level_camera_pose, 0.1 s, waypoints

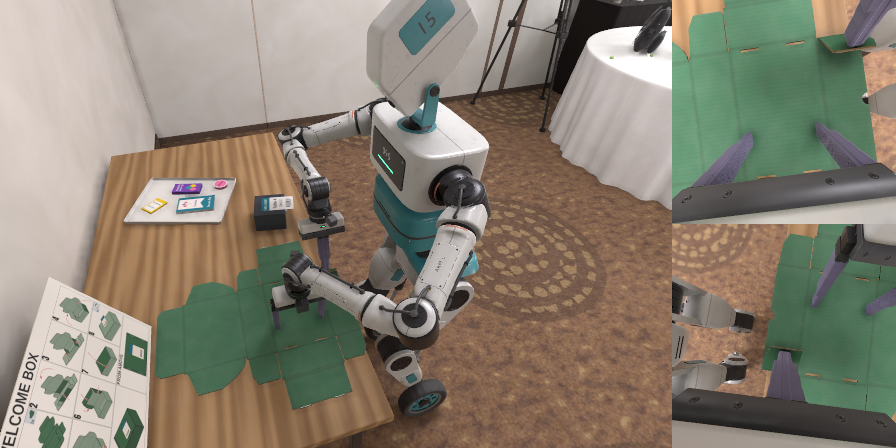R -35 891 848, 7 97 -22, -95 0 -30, 0. L -106 936 687, -6 98 18, 95 0 31, 115. Base. Camera 953, 0 65 76, 100 0 0
R491723462507597478405500470000 L474734422494598518595500531115 B500500500

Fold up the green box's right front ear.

R493730457508596474405500470000 L474738423494598520595500531116
